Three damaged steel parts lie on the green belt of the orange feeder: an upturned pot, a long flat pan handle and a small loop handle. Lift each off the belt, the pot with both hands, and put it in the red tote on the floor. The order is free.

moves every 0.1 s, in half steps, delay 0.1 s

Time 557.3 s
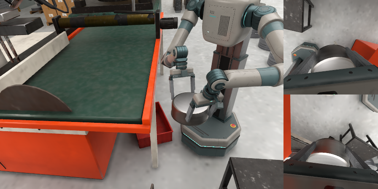C537 R549672466502590457597509523117e541657566 L560671421487597519404493473117e653605420

R508536482e503548497 L491544533e485554504
R508542482e503554497 L491552533e485560504
R509550480e504558500 L492558532e484566506
R509554480e505560502 L492562532e484568506
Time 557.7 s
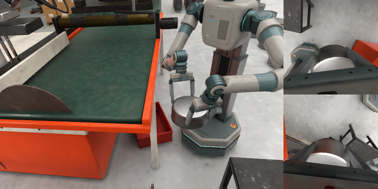C537 R549681466502590457597509523117e541667566 L560680422487597519404493473117e653615420

R509552480e504558500 L492558532e484566506
R508548482e504558500 L491556533e485564504
R508548482e504558500 L491554533e485564504
R508544482e503556497 L491552533e485562504
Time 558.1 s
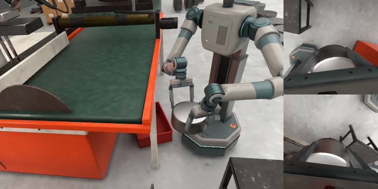C537 R549690466502590457597509523117e541674567 L560689421487597519404493473117e653622420

R509546480e503556497 L492554532e485564504
R509544480e503556497 L492552532e485562504
R509544480e503556497 L492552532e485564504
R509546480e503556497 L492552532e485564504
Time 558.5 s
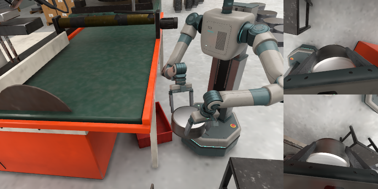C537 R549700466502590457597509523117e541683567 L560698422487597519404493473117e653631420

R509544480e503556497 L492552532e485564504
R508546482e503556499 L492554532e485564504
R506544481e503556497 L491552533e485562504
R506546481e504558500 L491554533e485564504
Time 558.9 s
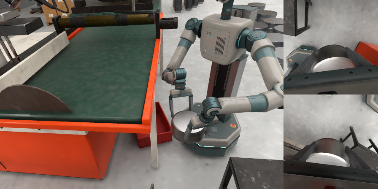C537 R549709466502590457597509523117e541693567 L560707421487597519404493473117e653641420

R509546480e503556497 L492552532e485564504
R509544480e503556497 L492552532e485564504
R509546480e503556497 L492554532e485564504
R509544480e503556497 L492552532e485564504
